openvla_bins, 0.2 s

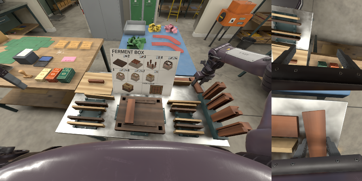R 474 -48 708, 0 57 82, 100 -5 4, 47. L -502 -18 352, 0 57 82, -100 0 0, 110. Base. Head 0 55. Camera 569, 0 -57 -82

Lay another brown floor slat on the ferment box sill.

128 126 125 128 128 128 87 128 128 128 128 128 128 255 128 128 128 128 128
